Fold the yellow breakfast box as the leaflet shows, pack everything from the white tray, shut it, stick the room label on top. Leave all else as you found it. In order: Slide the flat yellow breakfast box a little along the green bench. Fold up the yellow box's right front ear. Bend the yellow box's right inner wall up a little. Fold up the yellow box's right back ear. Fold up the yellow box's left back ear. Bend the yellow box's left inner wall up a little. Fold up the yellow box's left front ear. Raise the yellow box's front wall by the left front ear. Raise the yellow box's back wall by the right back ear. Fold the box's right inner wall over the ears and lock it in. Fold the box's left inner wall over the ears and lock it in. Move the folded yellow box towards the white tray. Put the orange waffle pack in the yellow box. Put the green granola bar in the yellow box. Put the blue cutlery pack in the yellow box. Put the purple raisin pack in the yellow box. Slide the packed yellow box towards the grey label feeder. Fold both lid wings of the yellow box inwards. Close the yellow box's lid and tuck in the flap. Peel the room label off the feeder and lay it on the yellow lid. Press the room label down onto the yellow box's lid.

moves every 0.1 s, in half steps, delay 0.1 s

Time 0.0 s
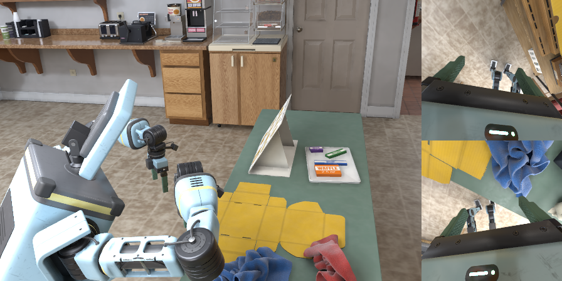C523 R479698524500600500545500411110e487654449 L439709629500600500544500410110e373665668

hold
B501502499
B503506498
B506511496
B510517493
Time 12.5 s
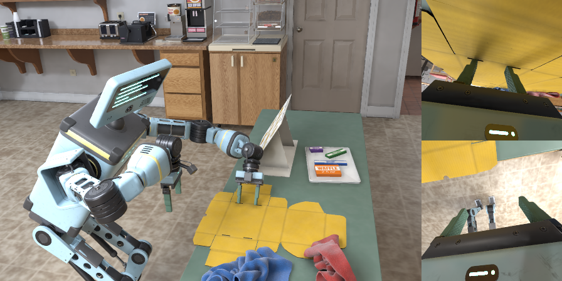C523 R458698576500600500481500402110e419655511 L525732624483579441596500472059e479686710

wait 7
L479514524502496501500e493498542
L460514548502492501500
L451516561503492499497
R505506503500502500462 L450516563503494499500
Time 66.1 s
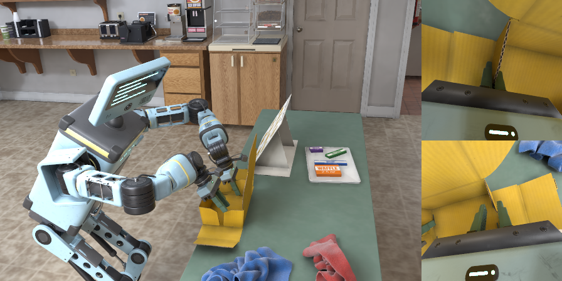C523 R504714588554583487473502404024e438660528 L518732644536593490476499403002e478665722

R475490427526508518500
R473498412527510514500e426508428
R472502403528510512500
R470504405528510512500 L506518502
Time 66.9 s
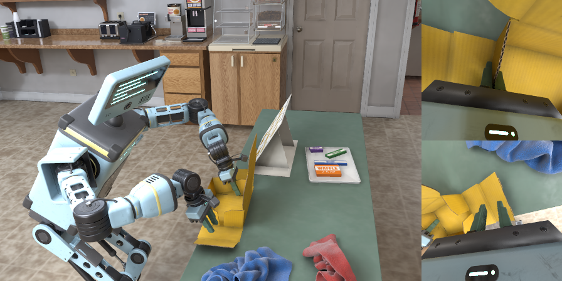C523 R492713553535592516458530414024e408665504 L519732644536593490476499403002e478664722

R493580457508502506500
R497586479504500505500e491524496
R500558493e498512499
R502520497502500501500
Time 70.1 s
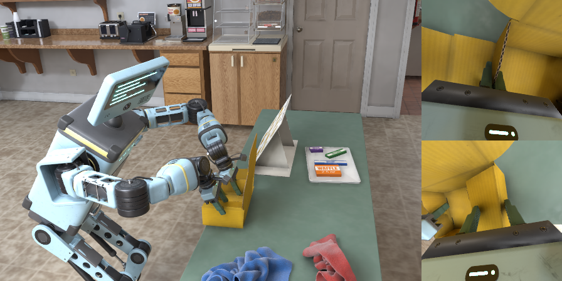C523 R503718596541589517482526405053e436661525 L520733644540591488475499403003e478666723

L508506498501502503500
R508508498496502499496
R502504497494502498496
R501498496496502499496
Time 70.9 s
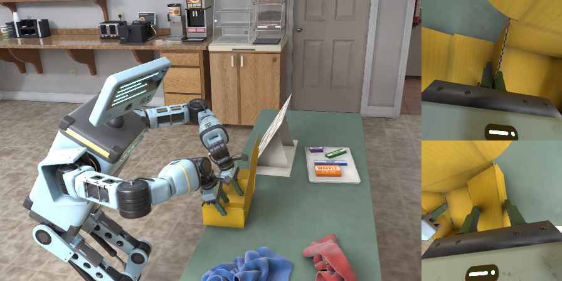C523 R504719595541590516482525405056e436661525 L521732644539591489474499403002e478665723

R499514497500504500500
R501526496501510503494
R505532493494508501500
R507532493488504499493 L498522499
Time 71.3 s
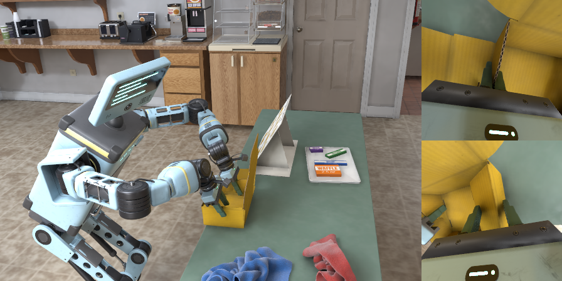C523 R503721595542590514478525406047e436662525 L521732644540591489474499403002e478665723

R511528491483502500500
R513528492480502501492
R514524490478502500500
R517522490478500500492
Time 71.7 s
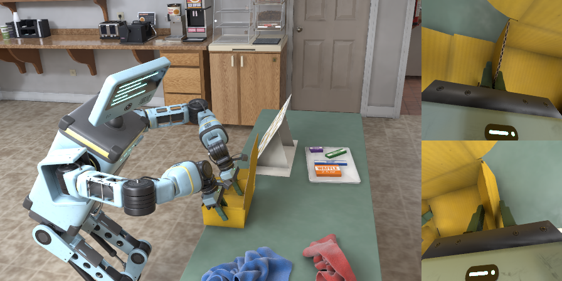C523 R505726593542591501476512404033e439662529 L521732644540591489474499403002e478665723

R516520484481500499500
R515518486488500499492 L498522499
R511516483493502500500
R505512489497500501492
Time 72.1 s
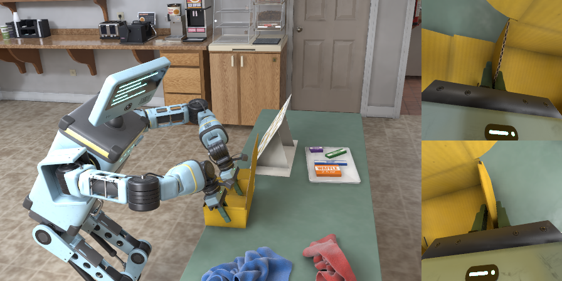C523 R507729591542590491477501403020e442662533 L521732644540591489475499403002e478665723

R504510491497500501495
R503508495497502501500
hold
hold
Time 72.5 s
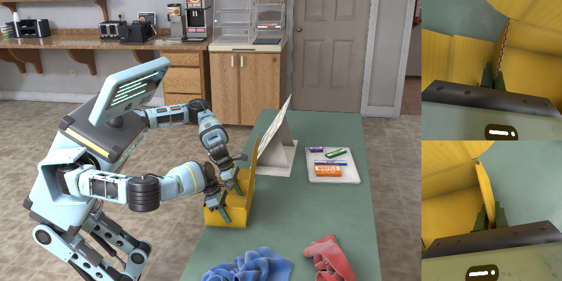C523 R507729590542590491477501403016e442662533 L521733644540591489474499403002e478666723

hold
hold
hold
R510510492499498502505
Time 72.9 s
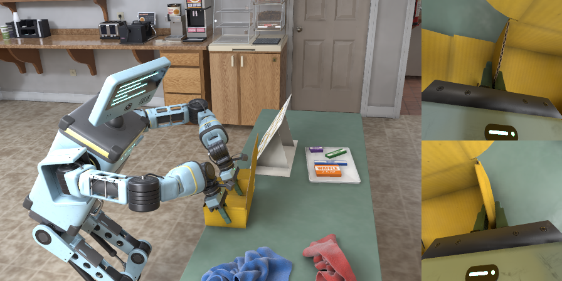C523 R507730590542590491477501403015e442662533 L521733644540591489474499403002e478665723

R516514491500496500496
R512510493500496500496
R507506493500500500496
R505506493500500500496
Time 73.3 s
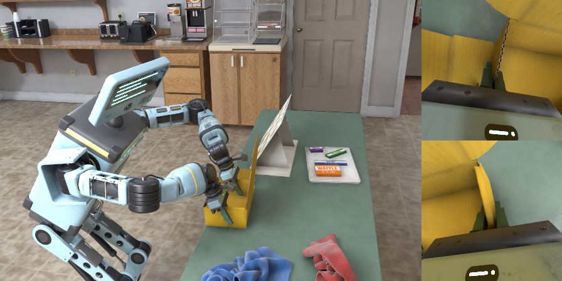C523 R508731590542590492480501402016e442663533 L521733644540591489475499403002e478666723

R506506495500500500497
R505506496
R505506496498502499497
hold
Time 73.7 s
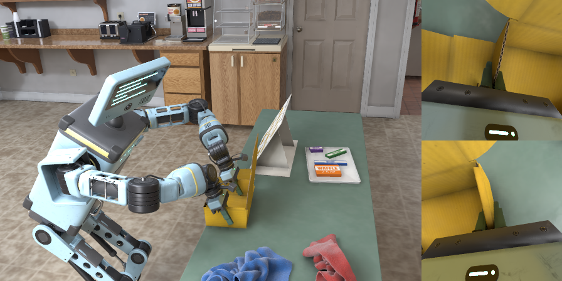C523 R508731589542591492480501402010e442663533 L521733644540591489475499403002e478666723

R505506496498502499497
R503514492493502500500
R503522488486502500500
R502528482478502500500e515494525
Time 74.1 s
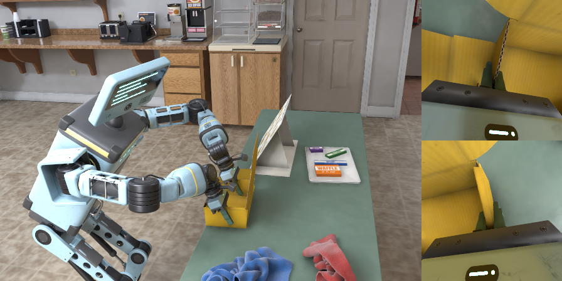C523 R508731589542590491481499402009e442663533 L521733644540591489474499403002e478666723

R502530482474504502506e517496528
R502532482e515502525
Re513504521
hold
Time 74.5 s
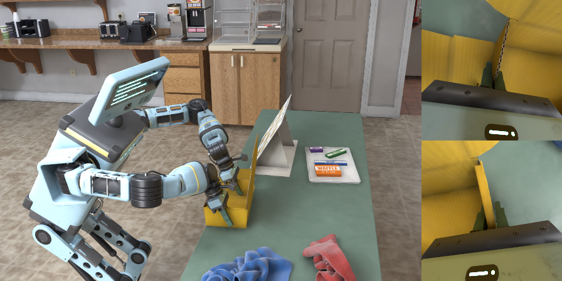C523 R508732588541590484481491402017e444661536 L521733644540591489474499403002e478665723

hold
hold
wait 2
R503524488491504499516
R504522491494504498500
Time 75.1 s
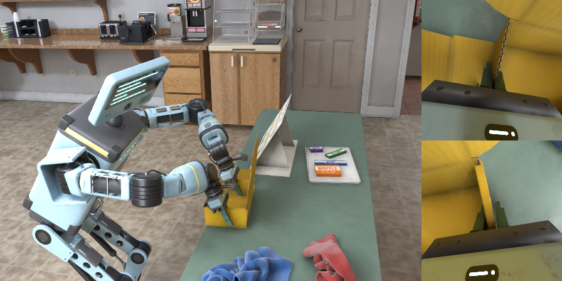C523 R508732588540590483481490402017e444661537 L521733644540591489474499403002e478665723

R505520496497504498500
hold
R505520496499502497500
hold
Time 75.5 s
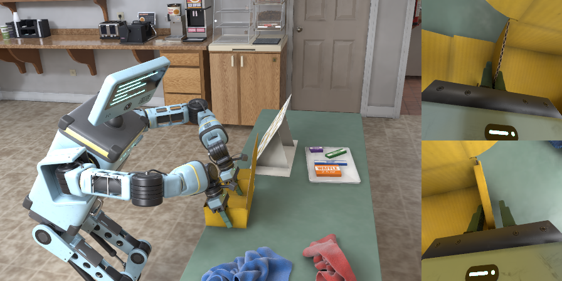C523 R508732588540590482480489403033e444661537 L521733644540591488474499403002e478665723

hold
R508514498508500496496 L497522498501500503505
R510508500517500492500 L497522498501500503522
R509508497513500495496
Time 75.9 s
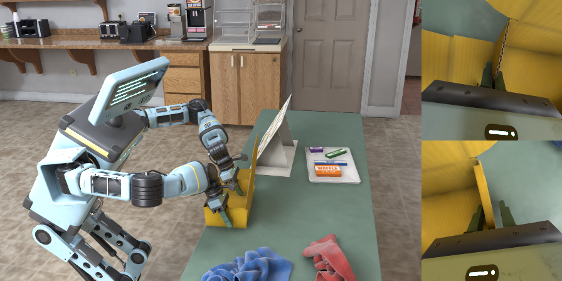C523 R508732588540590485480492402030e444661536 L521733644540591488474499403002e478665723

R506510495504500498496
R505508496499500497496
R505508496499500497496
R505510496501500498496
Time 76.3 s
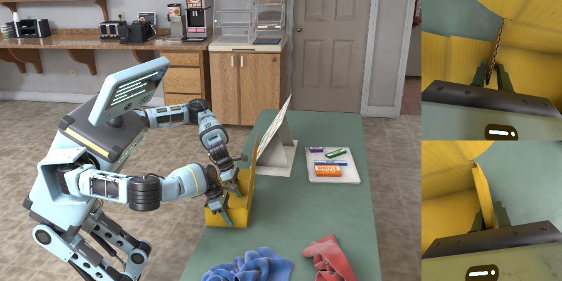C523 R509732588542590490480498402022e443662534 L521733643540591488474499404024e478665723

R505510496501500498496
R505508496498500499496
R505508496498500499496
R505508496501500498496
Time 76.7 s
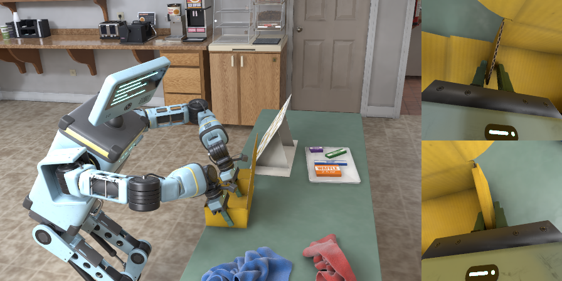C523 R509732589542590490480499402014e443662534 L521733643540591488474498404024e478666723

R503508495501500498497
R505508493498502499497
hold
hold
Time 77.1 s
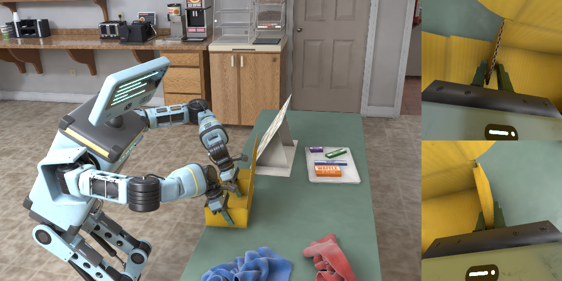C523 R509732589543590492481500402010e442662533 L521733643539591488474498404024e478666723

R503508492498502499497
hold
L499514509
L490478510502494501500
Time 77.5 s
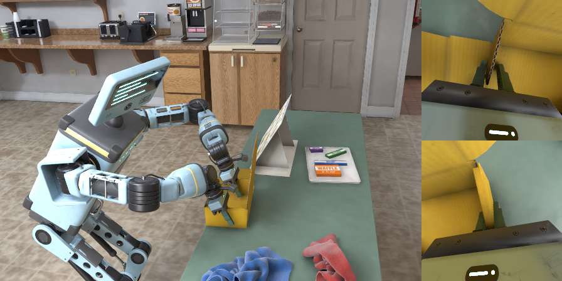C523 R509732589543590492481500402009e442662533 L521733643539591488474498404024e478665723

L480436511501488503500
L478406507496486502500
L480410515497486505500
L491434538493488507500
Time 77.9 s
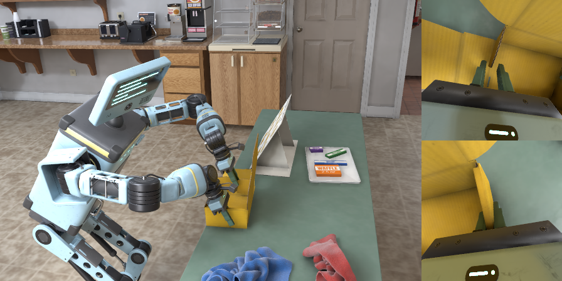C523 R509732589543590492481500402009e442662533 L517718646539592490482497402024e477660725

L501458559489488509500
L508480581483488510500
L513496591479488513500e456512589
L516502598478488514500
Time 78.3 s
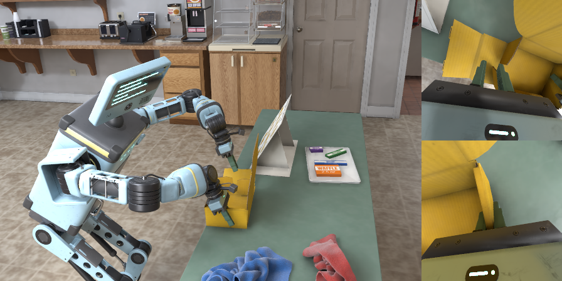C523 R509732589543590492481500402009e442662533 L517710660533593484491486401024e472657738

L518502597478490514500
L518512594481490514500
L517526592484492513500
L514542579488494511500
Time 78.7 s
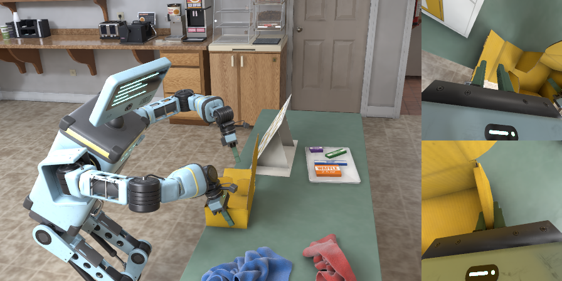C523 R509732589543590491481500402009e442662533 L521712681525593472501471404024e461662756

L511560566492496509500
L508578542495498507500e484524516
L505584521498500506500e499522502
L501556506e501514498
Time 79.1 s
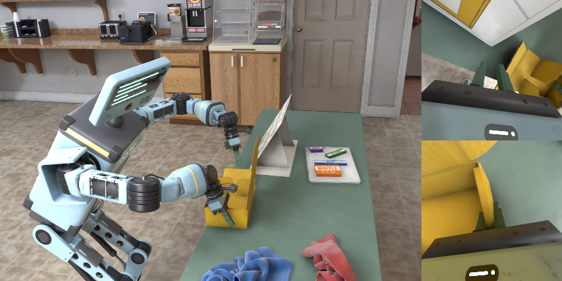C523 R509732589543590491481500402009e442662533 L523726693520592467505465406024e455668763

hold
L501500498
hold
hold
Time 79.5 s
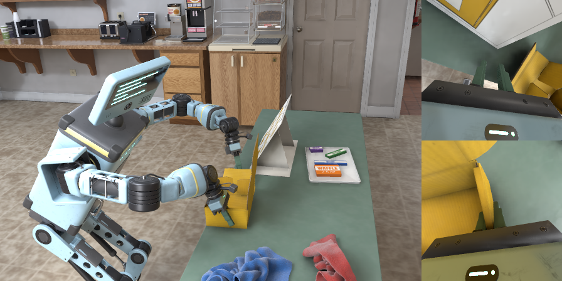C523 R509732588543590491481500402009e442662533 L523730693519592467506465406024e455670763

hold
L500498500
hold
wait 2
L503456495501500498500
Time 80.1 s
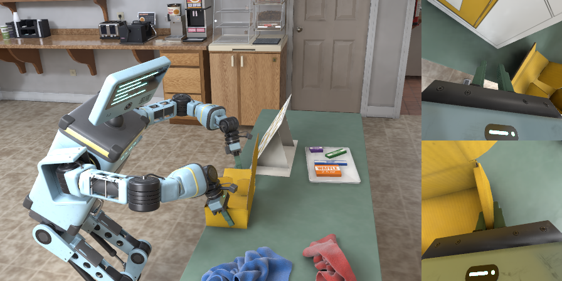C523 R509732588543590491481500402009e442662533 L523730694519592467506465406024e455670763

L506416485501500496500
L501410460505502493500
L491432436507504493496
L479462418510510492500e531470465
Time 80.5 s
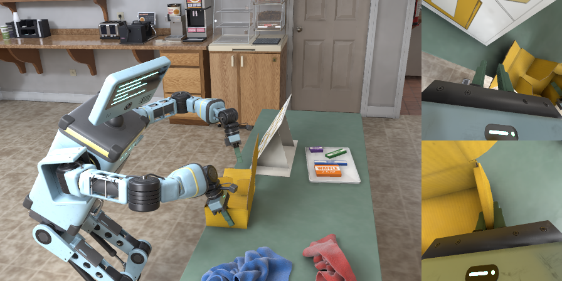C523 R509732588543590491481500402009e442662533 L523717690522592468504467406024e456666762

L469492411513516492496
L461516408513522492500
L458532409511524491496
L464550418509520494500
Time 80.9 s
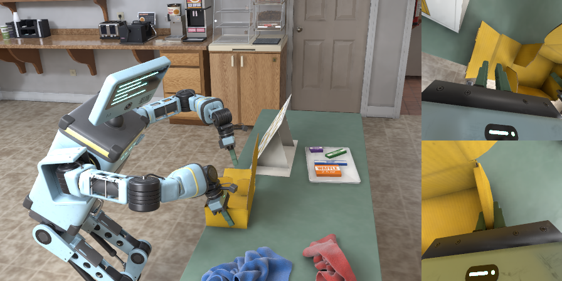C523 R509732588543590491481500402009e442662533 L516713671524593474491475404016e464661752

L471560425507512497497e536510444
L479540420504506498500
L483514415499502497497
L476502418
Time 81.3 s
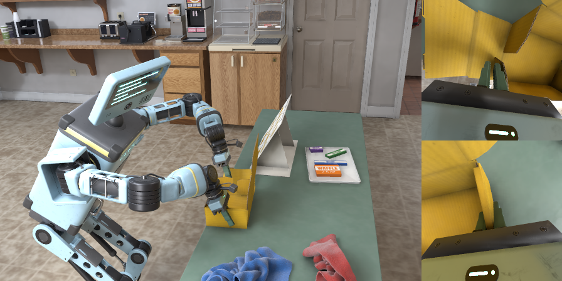C523 R509732588543590491481500402009e442662533 L509723654525594476481481404008e472663740

L472500435
L493494495
L517490560499500502500
L532486592498498503500e468496572
